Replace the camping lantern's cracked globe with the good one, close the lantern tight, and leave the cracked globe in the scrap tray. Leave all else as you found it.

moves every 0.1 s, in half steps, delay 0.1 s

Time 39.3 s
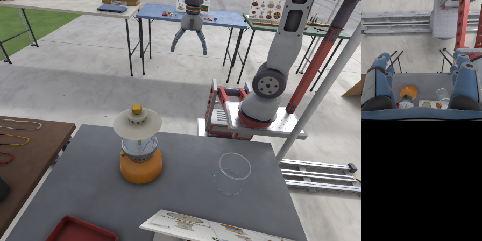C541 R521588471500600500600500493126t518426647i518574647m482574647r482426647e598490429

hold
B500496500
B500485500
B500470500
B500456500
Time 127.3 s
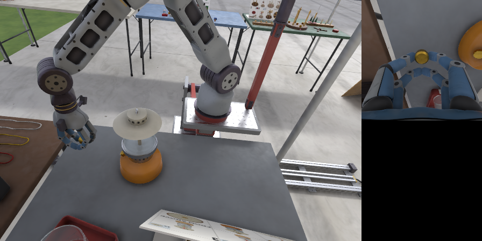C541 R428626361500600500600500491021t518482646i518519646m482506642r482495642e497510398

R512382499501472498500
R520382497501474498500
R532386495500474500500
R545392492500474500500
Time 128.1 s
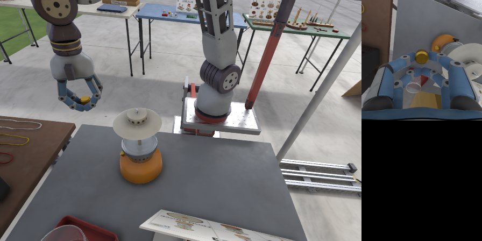C541 R448585358499600500596501530021t518482646i518519646m482506642r482495642e523495409

R615478484501474498500
R614486486501474498500
R604494488501476498500
R590498489499480497500
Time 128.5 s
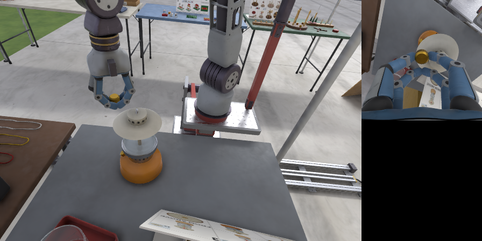C541 R470582355499600500589500546021t518482646i518519646m482506642r482495642e537491416

R568500491499484497500
R548500494500488500500
R525500495500494500500
hold
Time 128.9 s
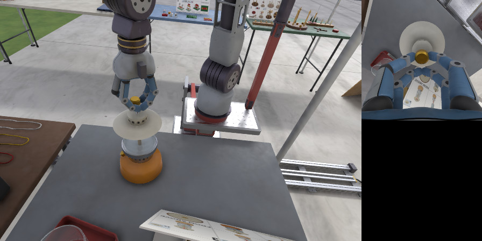C541 R481582354499600500584500554021t518482646i518519646m482506642r482495642e543490419

hold
hold
R497506501
R497514501
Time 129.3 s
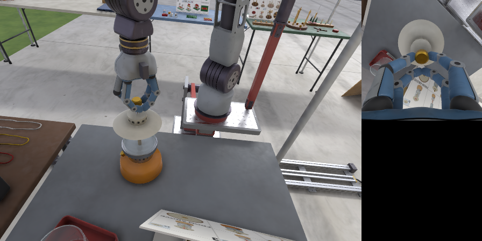C541 R481583354500600500584500554021t518482646i518519646m482506642r482495642e542490419

R497520501
R498520499
R500518500
R500516500
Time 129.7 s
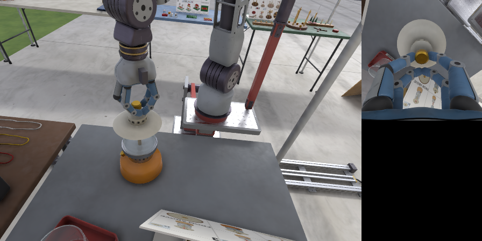C541 R481587354500600500584500554021t518482646i518519646m482506642r482495642e541491418

R500510500
hold
hold
R496502498500524500500
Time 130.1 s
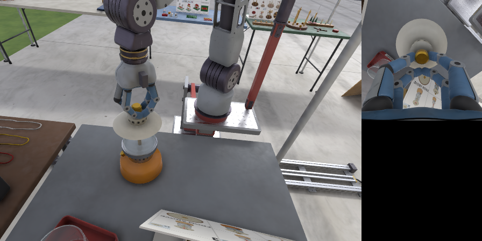C541 R481588354500600500584500554021t518482646i518519646m482506642r482495642e541491417

R493502496500550500500
R488502496500584500500
R483500498500606500500
R482502500500620500500
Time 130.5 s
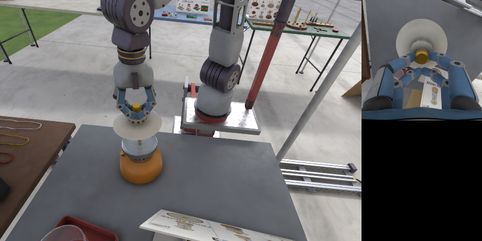C541 R479588353500600500600500504021t518482646i518519646m482506642r482495642e540491416

R482502504500622500500
R485502508500622500500
R485502510500620500500
R489500512500622500500
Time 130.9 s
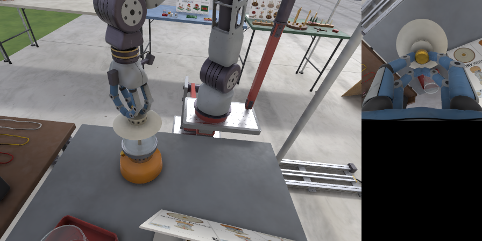C541 R475588354500600500569500428021t518482646i518519646m482506642r482495642e538491416

R492500516500622500500
R496502516500622500500
R498502517500622500500
R502502517502622501500
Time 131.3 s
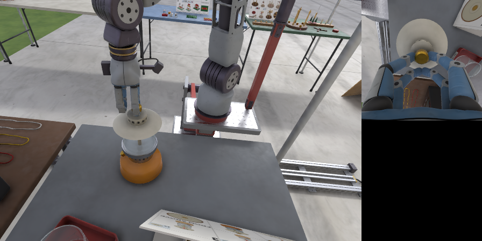C541 R474588358500600500491500400021t518482646i518519646m482506642r482495642e539491417

R505500516502622501500
R510500515500622500500
R511502513499622502500
R515502510502622501500
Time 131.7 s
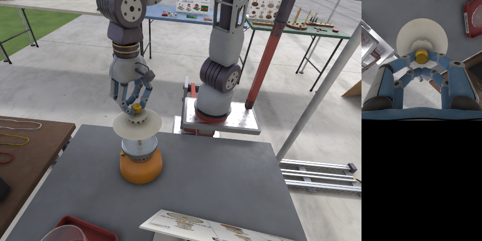C541 R476588361500600500419500441021t518482646i518519646m482506642r482495642e541490420

R517502507502622501500
R517502502500622500500
R519500499500622500500t501517493i499477491
R516502495500622500500
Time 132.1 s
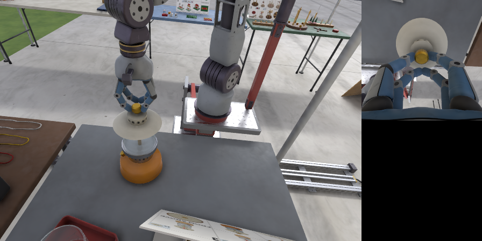C541 R480588362500600500403500523021t518482646i518519646m482506642r482495642e543490421

R515502492502622501500
R513502489502622501500
R510502485500622500500
R507502483500622500500
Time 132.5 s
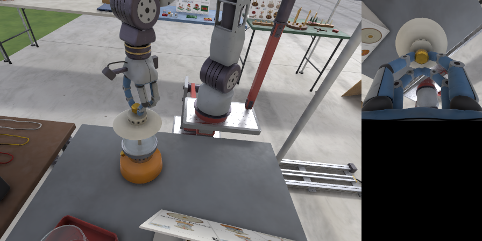C541 R482588359500600500453500588021t519482646i518519646m482506642r482495642e544490421

R505502482500618500500
R501502485500598500500
R498502490500572500500
R498502495500540500500
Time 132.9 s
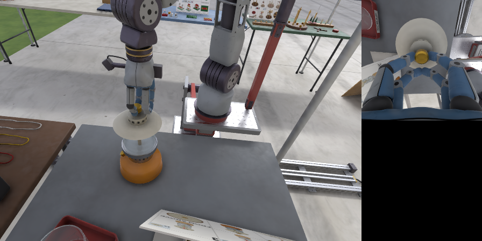C541 R483588356500600500520500598021t519482646i518519646m482506642r482495642e543490420

R499502497500516500500
hold
hold
R500502500501496498500t500513495i500482493m500493496r500507496
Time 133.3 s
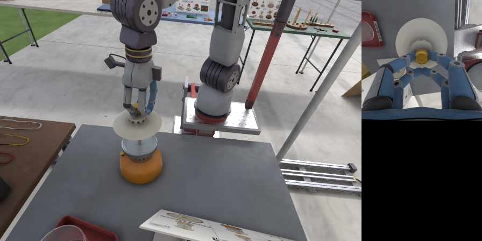C541 R483588356500600500527500596021t519482646i518519646m482506642r482495642e543490420

R501502503501488498500t500504498i500494498m500498499r500503499
R502502505500470500500t500499500i500500501m500501500r500499500
R502500510500448500500i500501500
R500500513500416500500r500499500
